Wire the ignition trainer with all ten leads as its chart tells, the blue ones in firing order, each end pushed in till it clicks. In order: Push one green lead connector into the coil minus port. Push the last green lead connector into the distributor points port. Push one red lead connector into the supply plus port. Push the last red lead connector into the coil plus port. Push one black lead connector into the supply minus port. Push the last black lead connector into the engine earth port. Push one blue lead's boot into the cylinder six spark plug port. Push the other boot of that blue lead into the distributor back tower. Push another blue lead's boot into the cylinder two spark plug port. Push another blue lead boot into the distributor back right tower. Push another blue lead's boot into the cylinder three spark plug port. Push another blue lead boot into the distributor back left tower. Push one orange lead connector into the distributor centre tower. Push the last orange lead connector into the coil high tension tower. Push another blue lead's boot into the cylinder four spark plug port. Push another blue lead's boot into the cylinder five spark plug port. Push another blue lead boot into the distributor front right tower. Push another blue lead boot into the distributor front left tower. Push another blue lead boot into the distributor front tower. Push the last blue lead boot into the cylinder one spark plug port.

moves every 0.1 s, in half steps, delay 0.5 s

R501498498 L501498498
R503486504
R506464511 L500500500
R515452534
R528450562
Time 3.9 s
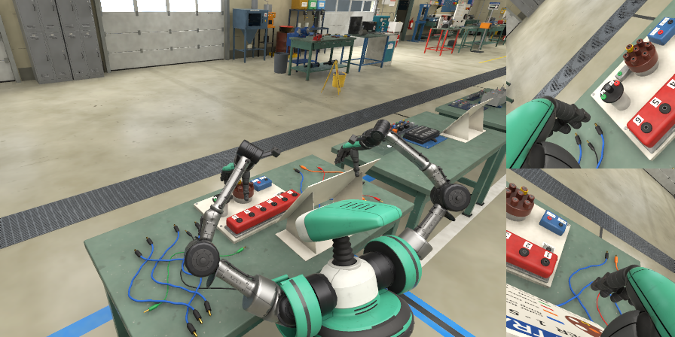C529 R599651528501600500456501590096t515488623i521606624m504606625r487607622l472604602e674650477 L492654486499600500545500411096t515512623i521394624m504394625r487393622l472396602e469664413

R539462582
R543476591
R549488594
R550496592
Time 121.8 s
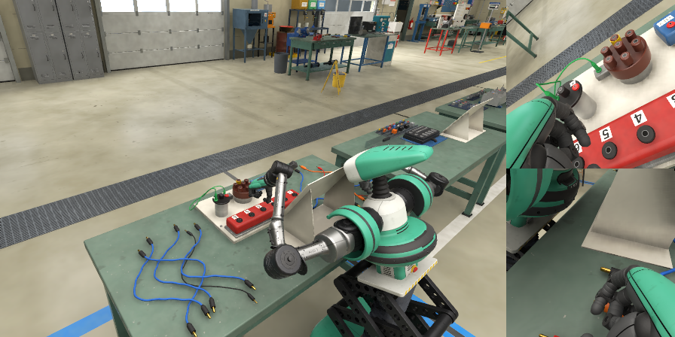C529 R662723593530587461422499438012t517528607i518566607m506544574r490540566l479539559e732702586 L514690521501600500574499433011t518471606i517435608m506456574r490460566l479461560e529685431

R523506513
hold
R502500501
hold
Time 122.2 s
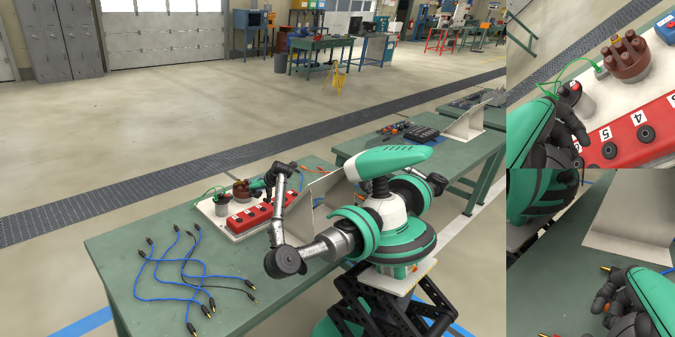C529 R663723594530587461422499438014t517527607i518567608m506544574r490540566l479539559e732703585 L513690521501600500574499433011t518471606i517435608m506456574r490460566l479461560e529685431

hold
R502502496
R504504495
R505506494
R505506494
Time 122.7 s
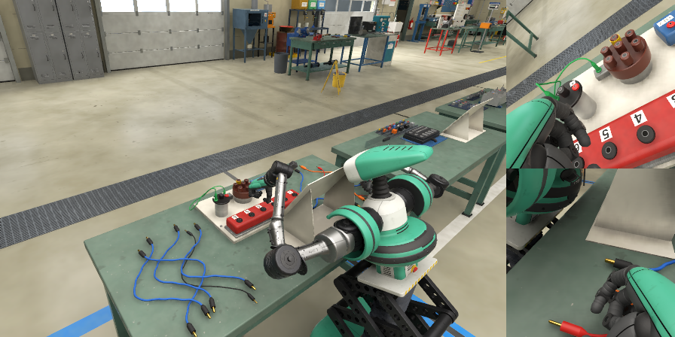C529 R666724595532586460422500438014t518526607i518568608m506544574r490540566l479539559e732704585 L513690521501600500574499433011t518471606i517435608m506456574r490460566l479461560e529685431

R505506494
R506506492
R506506492
R505506494
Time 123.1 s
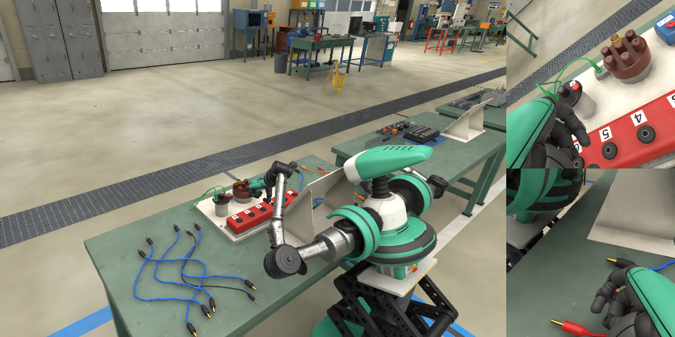C529 R667725594532586460422500438014t518526607i518568608m506544574r490540566l479539559e733705584 L513690521501600500574499433011t518471606i517435608m506456574r490460566l479461560e529685431

R503506495
R503508495
R504508495
R504508497e505498494
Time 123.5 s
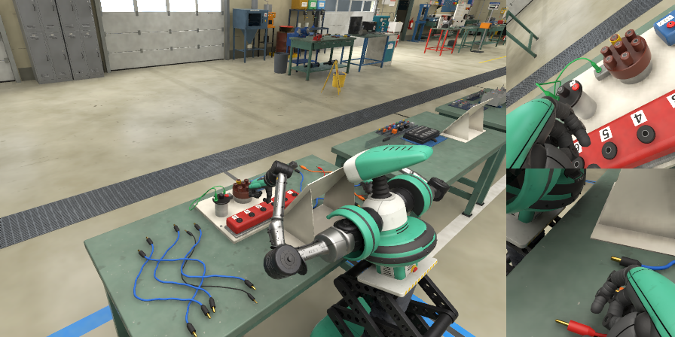C529 R668727593532586460422500438014t518526607i518568608m506544574r490540566l479539559e733708582 L513690521501600500574499433011t518471606i517435608m506456574r490460566l479461560e529685431

R501510498e506492496
R501510498e506490496
R501510498e504496497
R500510500e504498497
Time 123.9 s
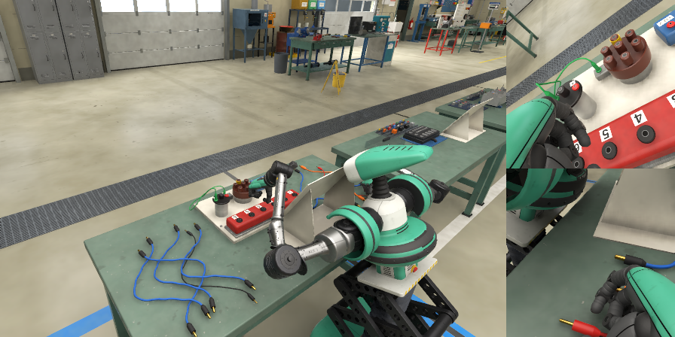C529 R669728592532586460422500438014t518526607i518568608m506544574r490540566l479539559e734710581 L513690521501600500574499433011t518471606i517435608m506456574r490460566l479461560e529685431

R500510500
R500508500
R500510500
R500510500
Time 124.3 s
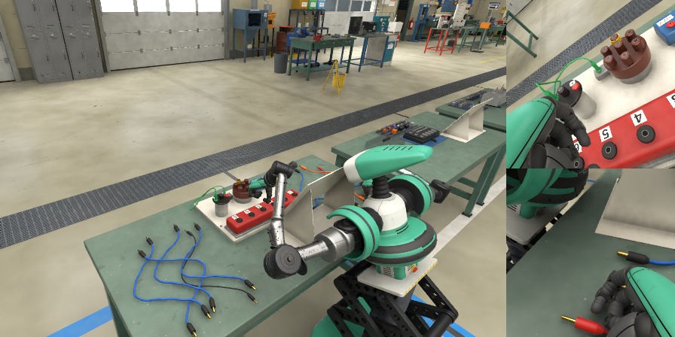C529 R669731591532586460422500438014t518526607i518568608m506544574r490540566l479539559e735708580 L513690521501600500574499433011t518471606i517435608m506456574r490460566l479461560e529685431

R500498500t499500500i499500500
hold
hold
hold
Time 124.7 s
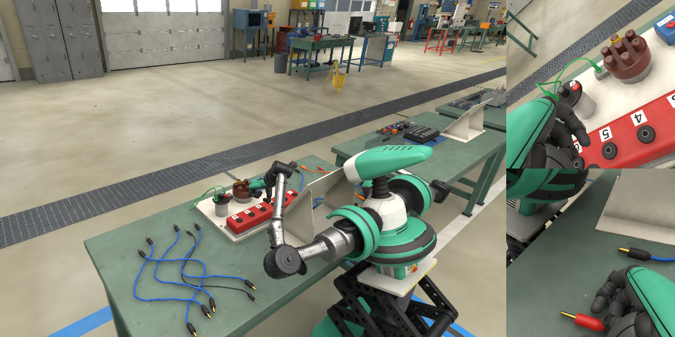C529 R669732591532586460422500438014t518526606i518567608m506544574r490540566l479539559e735708580 L513690521501600500574499433011t518471606i517435608m506456574r490460566l479461560e529685431

hold
hold
hold
hold
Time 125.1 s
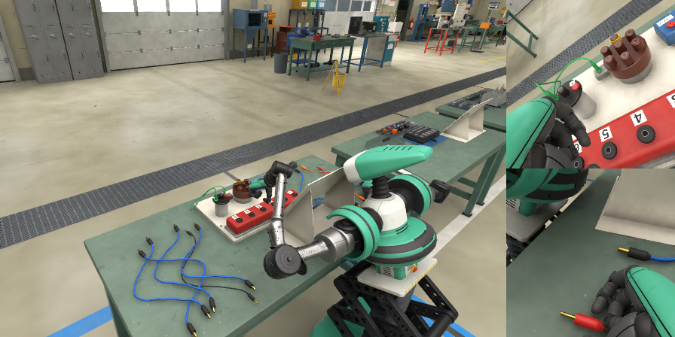C529 R669732592532586460422500438014t517526606i517567608m506544574r490540566l479539559e735709580 L513690521501600500574499433011t518471606i517435608m506456574r490460566l479461560e529685431

R503502499t500503500i500497500
Rt501505500i501495500
R500502500
Rt500503500i501495500
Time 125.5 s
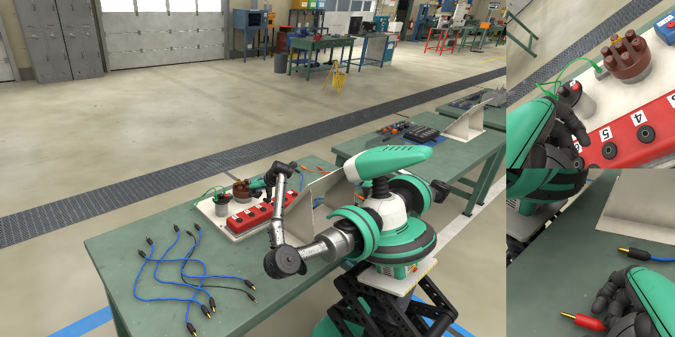C529 R669732592532586460422500438014t517526606i517567608m506544574r490540566l479539559e735709580 L513690521501600500574499433011t518471606i517435608m506456574r490460566l479461560e529685431

Ri500495500
Rt499502500i500495500
Rt499502500i500495500
Rt500503500i501495500
